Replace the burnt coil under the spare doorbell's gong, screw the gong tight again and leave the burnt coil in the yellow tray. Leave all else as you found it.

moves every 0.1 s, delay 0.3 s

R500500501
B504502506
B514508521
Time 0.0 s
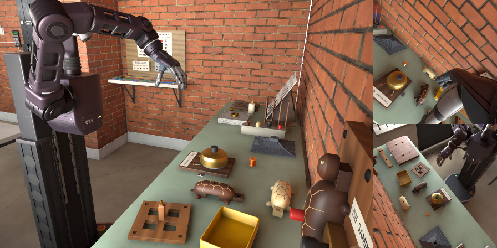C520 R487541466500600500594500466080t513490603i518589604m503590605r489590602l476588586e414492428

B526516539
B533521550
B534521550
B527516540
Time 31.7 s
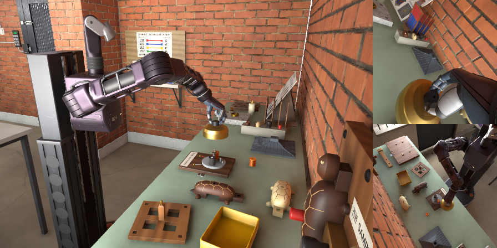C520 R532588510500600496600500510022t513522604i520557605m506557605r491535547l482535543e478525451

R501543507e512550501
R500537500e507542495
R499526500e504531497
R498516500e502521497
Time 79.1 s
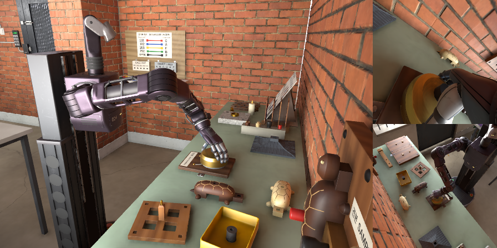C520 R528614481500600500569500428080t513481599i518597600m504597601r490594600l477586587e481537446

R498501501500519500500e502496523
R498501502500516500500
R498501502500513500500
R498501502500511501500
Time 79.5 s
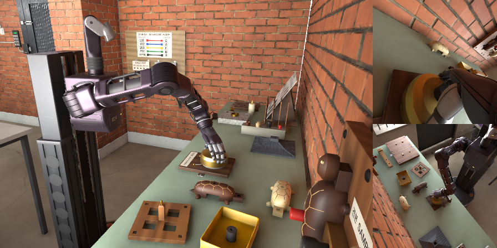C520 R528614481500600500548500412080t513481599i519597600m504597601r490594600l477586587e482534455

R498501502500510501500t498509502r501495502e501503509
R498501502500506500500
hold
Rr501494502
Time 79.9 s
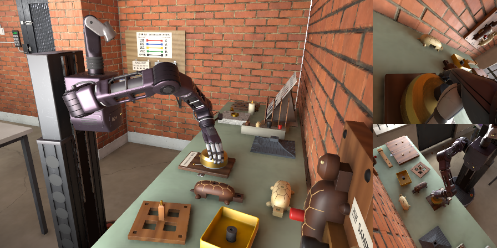C520 R528614481500600500531500405080t513481599i519597600m504597601r490594600l477586587e483534460

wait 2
R499499501
hold
Rt497507502i498487504r500493502
R499500501
Rt499505502i499493503m500497501r500496501
Rt500501500i500499500m500499500r501500500l500501500
Rt499499499i500502499m500502499r500502499l500501499
Rt502497498i500504497m500504497r500504498l500503498
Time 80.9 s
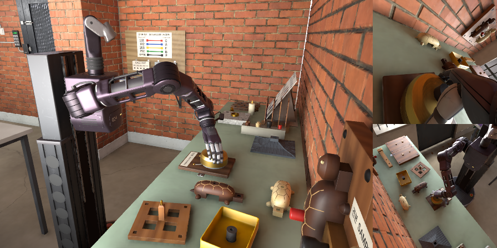C520 R528614481500600500528500404080t514481599i518597600m504597601r490594600l477586587e483534462

Rt502494496i500508494m500508494r500511492l500510493
Rt499490492i499510492m500510492l498516486
Rt498493494i499507494m500506495
Ri499503498r500505496
Rl499503497
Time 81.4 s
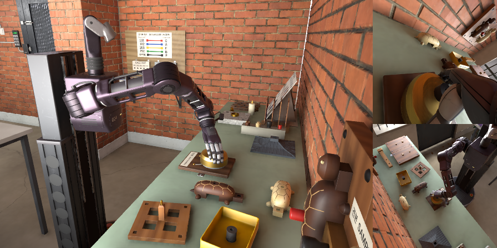C520 R528614481500600500528500404080t515476596i519603596m504603597r490601596l477593582e483534462

Rl499503497
R499499501500493500500i500499500
R499500501500474500500
R499501501500456500500
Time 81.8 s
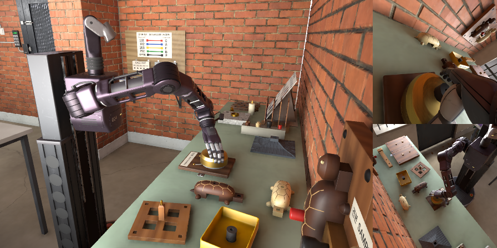C520 R528614481500600500528500404080t513471591i518608592m504608593r490608590l475601574e483534462

R498501500500447500500e492496456
R498500500500445500500e491513440
R499500500500445500500
R500500500500445500500e485515446
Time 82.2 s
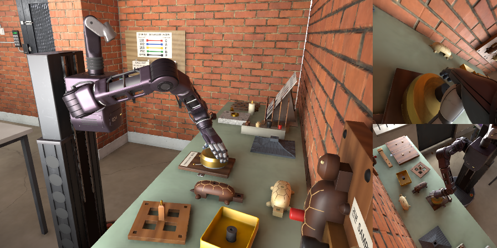C520 R528615481500600500563500422080t513471591i518607592m504608593r490608590l474603572e482531457

R499499501500445500500
R499499501501446500500e482514457
R499500501501448500500
R500500500501453500500
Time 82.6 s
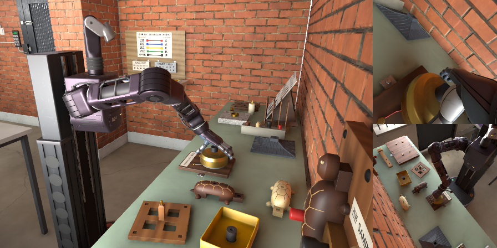C520 R528615481499600499599500485080t513471591i518607592m504608593r490608590l474603572e477535436

R501499500501471499500
R501498501501489499500
hold
hold
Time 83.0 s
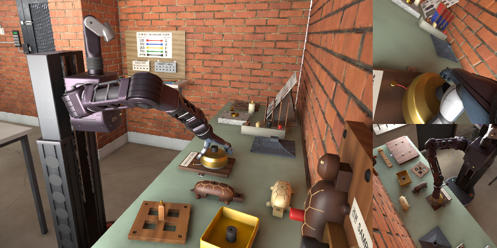C520 R528615481500600499587500550080t513471591i518607592m504608593r490608590l474603572e472537425

hold
hold
Rt500504504i500494505m500493505r500493505l502494506
Rt500511508i500489508m500488508r500488509l502489510
Rt500511508i500489508m500488508r500488508e499505496
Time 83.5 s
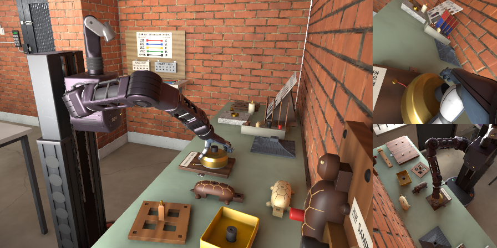C520 R528615481500600500585500553080t513471591i518607592m504608593r490608590l474603572e471536425

Rt500504504i500490507m500492506r500491506l501493506
R500500501t500500499i500501499m500503498r500499501l500500501
Rt500502500i500499499m500503497
hold
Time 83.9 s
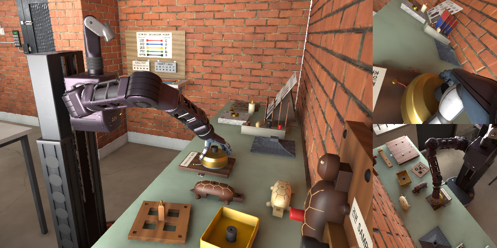C520 R528614481500600500585500553080t513477597i518599599m504598601r490597598l476593581e471536424

R499501500t500508504i500492503m500495503r500495503l500495503
Rt500507503i500493503
Rt500507503m500494503
Rt500508503i499492503r500497501
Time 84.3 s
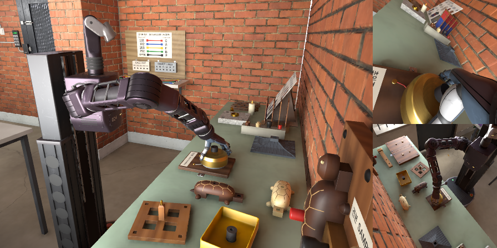C520 R528615481500600500585500553080t513479597i518599598m504601598r490597599l476593582e471537424

Rt500510504i499491504m500496501r500496501
R499500501500506500500t499511504l499502499e500507497
R499500501499515500500t499512504i500490504m500495501e500515494
R499501501499528500500
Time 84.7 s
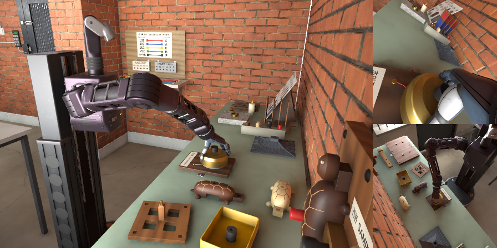C520 R528615481500600500585500553080t513481599i518598599m504597601r490593601l477586587e471537424

R499501501500539500500
R499501501500546499500
R499501501500549499500e516504526
R499501502500549500500t498511503i499488504e518494537
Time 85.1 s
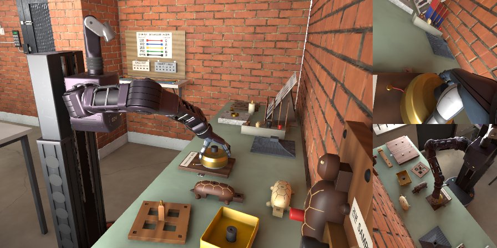C520 R528615481500600499595500530080t514482599i518598599m504597601r489593601l476588586e471541423

R499501502500550500500e518482548
R499501501499549500500e515478553
R499501501499549500500e512479556
R499500501499549500500e509486555
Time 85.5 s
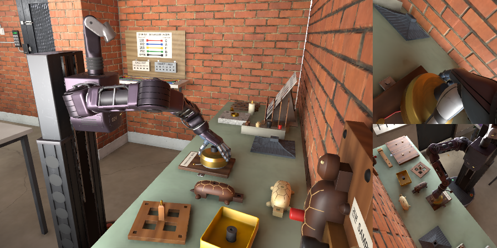C520 R528615481500600500594500467080t513482599i518598599m504597601r489593601l476588586e477542431

R499500501499549500500e507494550
R499500501499538500500
R499500502499520500500t497510503m500494502r501496501
hold
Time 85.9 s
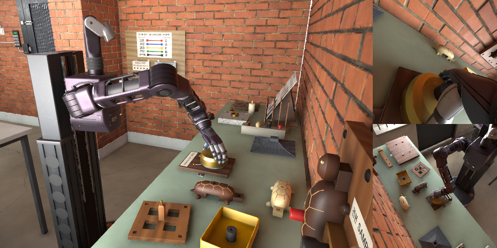C520 R528615481500600500554500416080t513482599i518598599m504597601r489593601l476588586e482535452

hold
Ri499489504
Rt498505502i499495503m500497501r501498501
Rt500499500i500501500m500501500r500501500
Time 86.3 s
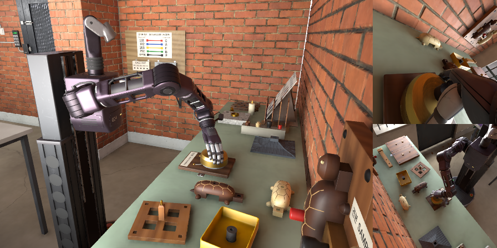C520 R528615481499600500530500405080t513481599i518598599m504597601r490594601l476588586e483535460

Rt498498498i500502498m500502498r500502499l500502498
Rt503496497i500504496m500504496r500504497l500503498
Rt501491493i500510492m500509492r500513490l499513490
Rt499492494i500509492m500509492
Rt499495495i500505496m500506495r500508494
Rt499498498i499500500m500502499r500504497l499506494
R500499500500488499500i500499501
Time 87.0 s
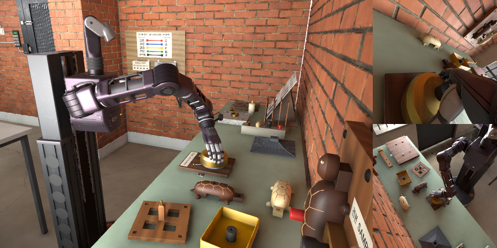C520 R528615481499600499531500405080t514475595i518605594m504604596r489602595l476595581e483536460

R500500500500470499500i500499501
R499499499500457500500
R498500500500451501500e491492462
R498499501500450500500e491506452
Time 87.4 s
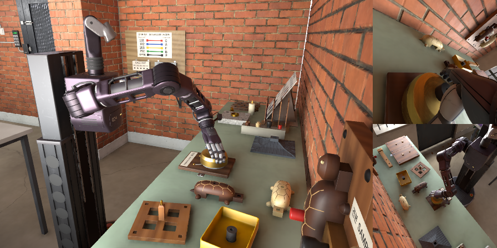C520 R528615481500600499540499408080t513471592i518608592m504608593r489608590l474603573e483535460

R499500501501450500500e489515445
R499500500501451500500e486514450
R499499500501452500500e484514455
R499499501500451500500
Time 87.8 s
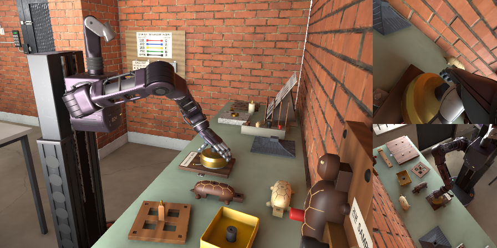C520 R528615481500600499588500452080t513471592i518607592m504608593r489608590l474603572e480532446

R500499501500451500500e485512467
R500500501501463499500e489514476
R500500501501481499500e494514485
hold
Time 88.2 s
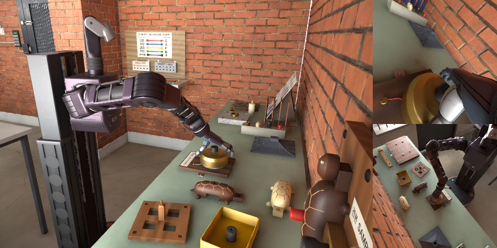C520 R528615481500600499599500517080t513471592i518607592m504608593r489608590l474603572e474537429

R500499501
hold
Rt500504503i500493505m500493505r500492506l502494506
Rt500511508i500488509m500488509r500488509l502489510
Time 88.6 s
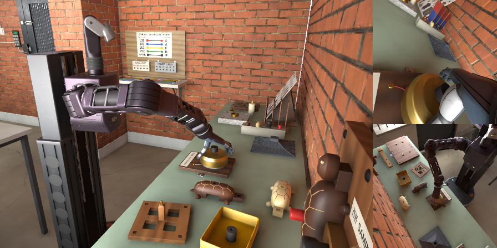C520 R528615481501600500591499541080t513471592i518607592m504608593r489608590l474603572e471541422

Rt500511507i500488508m500488508r500487508
Rt500510506i500489507m500489507r500494504
Rt500505503i500498501m500499500r500494503l500495504
Rt500500499i500496502m500498500
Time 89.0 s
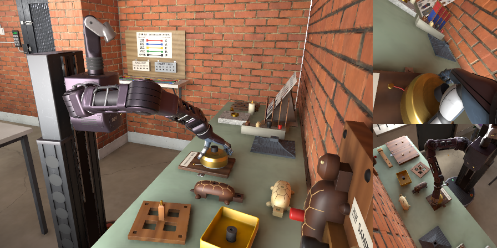C520 R528615481501600500591499541080t513475595i518600598m504600599r489600597l476596580e471541422

Rt500503500i500493502m500497499r500496502
Rt500507502i499491503m500495501r500498501
Rm500496501
Rt499509504i499489504m500493502r500498501l500498501
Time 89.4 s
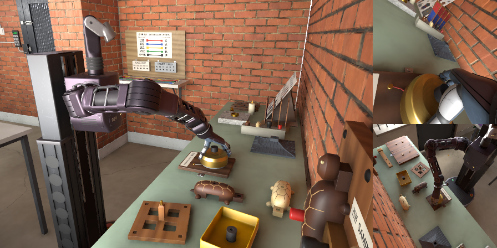C520 R528614481501600500591499541080t513478597i518597600m504597601r489594600l476590584e471541422

Rm500492503r500497501
Rt498508503r501496501l500498501
hold
hold
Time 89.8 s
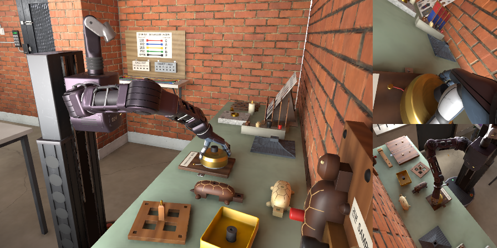C520 R528614481501600500591499541080t514481598i518596600m503596601r489594601l476588586e471541422

R499502500500506500500
R499502500500515500500t497508502i500489504
R499502501500527500500
R499502501500537500500
R499502501500542500500
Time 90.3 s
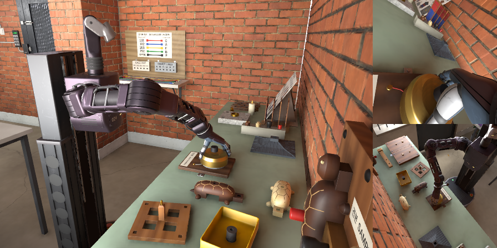C520 R528614481501600500593499537080t514481599i518596601m503596602r490593601l476587586e471541422

R499502501500544500500e516502528
R498502501499539500500e515493532
R498502501499531500500t497507502m501493501e512488531
R498502501499524500500e509488528
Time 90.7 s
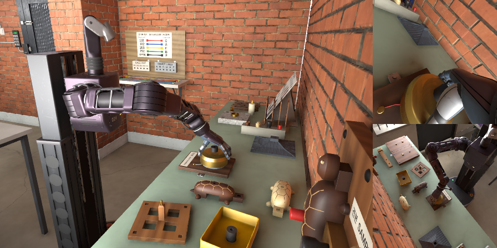C520 R528614481500600500599500489080t513481599i519596601m503596602r490593600l476587586e474544427

R498501501500522500500e507489525
R498501501500522501500e506489525
R498501501500521501500t500506502i497488504m499492502e505489525
R498502501500519500500e504491523
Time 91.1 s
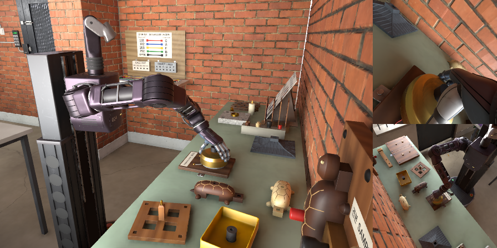C520 R528614481501600499587499451080t512481599i519596601m504596602r490594600l476587586e479540437

R498501501500515500500t502506502
R497501501500513500500e503497516
R497502501500512501500
R498501501500509500500t502506502e502497513
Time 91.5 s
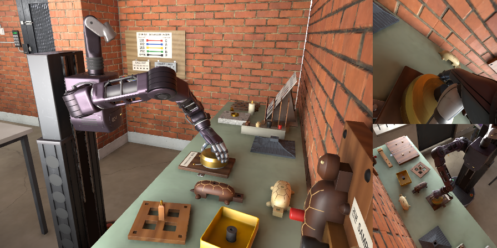C520 R529614481500600500572500431080t511481599i519596601m504597602r490594600l476587586e481536447

Rt505505502i496488504r500495502
R499499501500500500500e500501499
Rt508505502i495489504
R498500501500500500500
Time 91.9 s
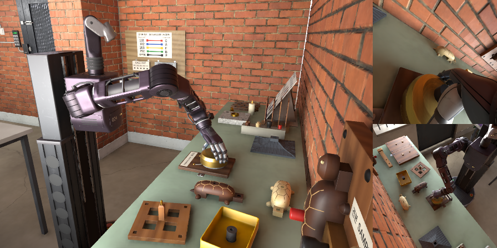C520 R529614481500600500563499423080t509481598i520596601m505597602r490594600l476587586e482535451

hold
hold
R499499501500500500500
hold
hold
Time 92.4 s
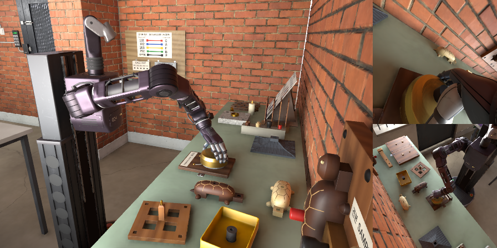C520 R529614481500600500565499424080t513481599i519595601m504596602r489592601l476587586e482535450

hold
R499499501500500500500t502505502i496491503r501496501
hold
hold
Rt500506502m500495501
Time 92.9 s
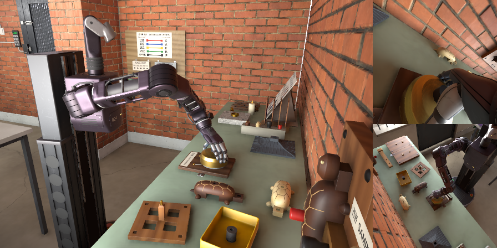C520 R529614481500600500566500425080t514481599i519594602m504595603r489592601l476587586e481534450

hold
Rt501503501i498496501m500497500r501498501
Rt501500500i501500500m500499500r501500500
Rt498498499i500502499m500502499r500502499l500502499
Rt500496497i500504497m500504497r500504497l500505497
Rt500492494i499511491m500511492r500511493l499511492
Rt500493495r501509494l500510492
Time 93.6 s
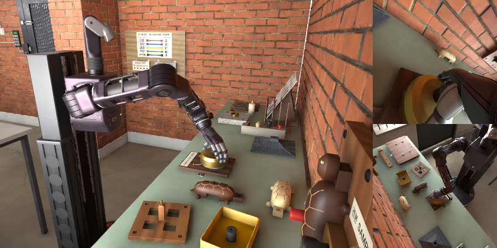C520 R529614481500600500566500425080t515480599i519595601m503596602r489592601l476587586e481534450

Rt499496497i500507495m500506496r501509494
Rt499500499i500502499r500505496l500504496
R499493501500502500500t499498498i500502499m500503498r500507495l499504496
R498481501500503500500l499504496e495482505
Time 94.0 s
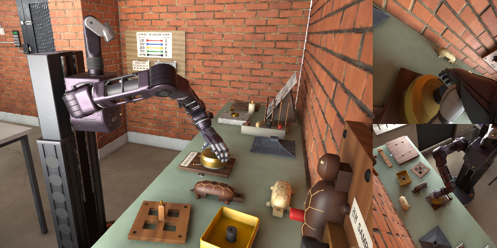C520 R529614481500600500566500425080t514472593i518605593m503605595r489602595l476597579e481534450

R496467502i500502498e490470506
R492455503m500501499r500501499l499503496e486464503
R484453504e481459503
R472456506e477457503
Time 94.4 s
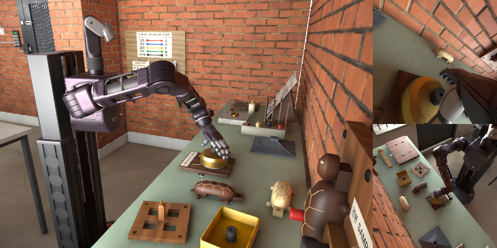C520 R529609481500600500564500423080t513471591i518607592m503608593r490609590l475602574e481532451

R463463508e474456508
R458468509e473461506
R462474508e475468506
R470480507e478475507
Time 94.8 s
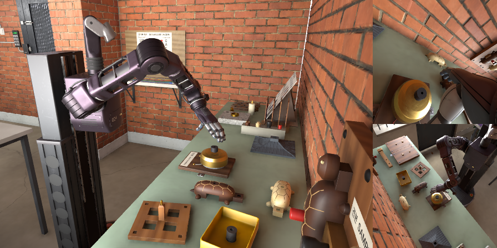C520 R521592483500600500564500423080t513470591i518608591m503609593r490609589l475602573e474516452

R480487505e484481508
R490494503
hold
hold
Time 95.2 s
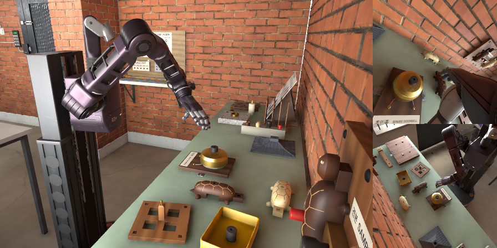C520 R508583485501600500564500423080t513470591i518608591m503609593r490609589l475602573e464503454

hold
hold
hold
hold
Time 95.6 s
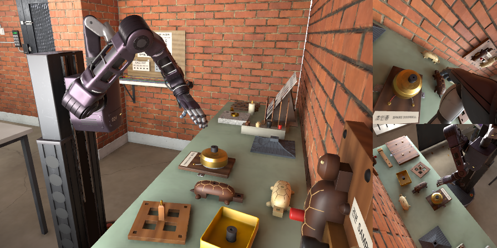C520 R506582486500600500564500423080t513470591i518608591m503609593r490609589l475602573e462500456

hold
hold
hold
hold
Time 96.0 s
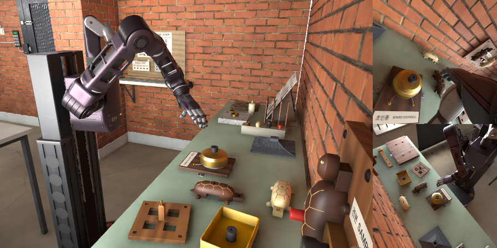C520 R506582486500600500564500423080t513470591i518608591m503609593r490609589l475603573e462500456

hold
hold
hold
hold
